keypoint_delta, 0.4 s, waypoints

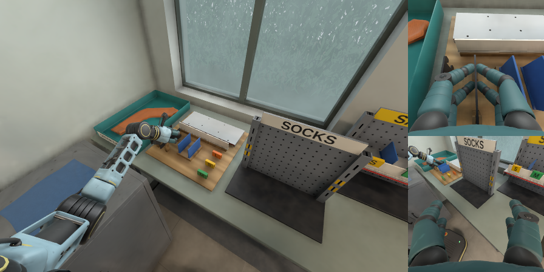R 419 346 -30, -24 48 85, 97 5 25, 112, tips 19 -66 131, 19 66 131, -19 66 131, -19 -66 131. L -140 555 580, 44 67 60, 82 -3 -57, 0, tips 19 6 131, 19 -9 131, -19 -8 131, -19 8 131. Base. Head 11 44. Camera 614, 0 69 72, 100 0 0

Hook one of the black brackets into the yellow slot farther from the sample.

R500500500 L499462500t500477486i500533477m500532477r500469478 B500500500
